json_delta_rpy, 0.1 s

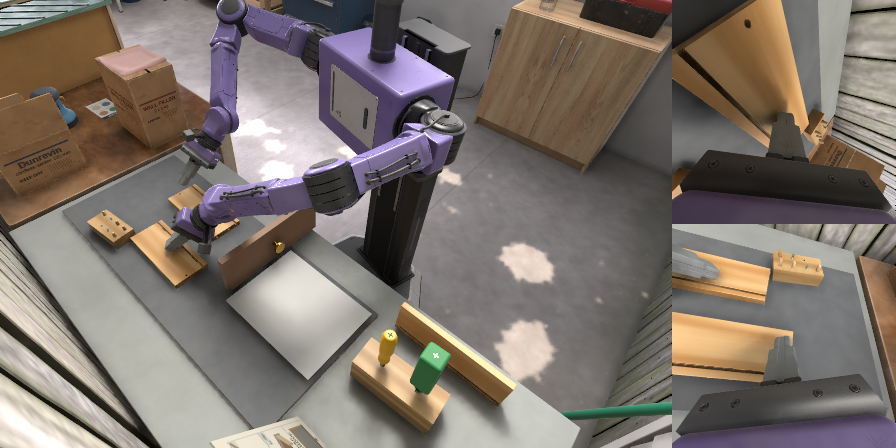R 543 -236 837, 74 11 -67, 42 -85 32, 0. L 648 -55 799, 67 -33 -66, 59 -29 75, 0. Base. Camera 677 723 1624, -39 -55 -74, -84 55 4

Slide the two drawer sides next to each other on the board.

{"right": {"position": {"x": 1.7, "y": -7.4, "z": 0.7}, "rotation": {"roll": 3.5, "pitch": -0.1, "yaw": -2.1}}, "left": {"position": {"x": -8.6, "y": -6.4, "z": 0.0}, "grip": 0.05}}
